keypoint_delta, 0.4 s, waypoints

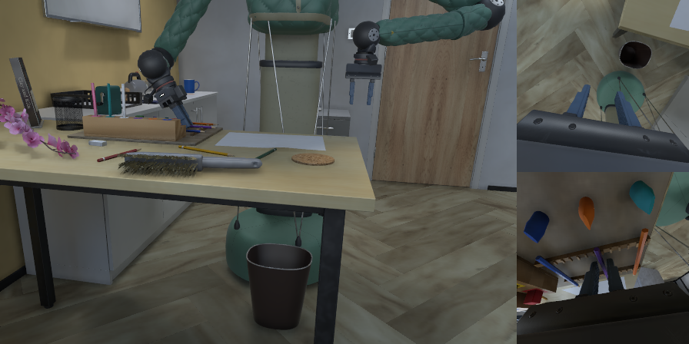R -220 192 1214, 51 86 -10, 19 0 98, 15. L 345 117 1316, 0 100 0, -98 0 18, 46. Base. Camera 958, 1 27 96, 100 -2 0

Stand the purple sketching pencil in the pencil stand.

R500500500503499515497499485 L500500500500500500500500500 B500500500
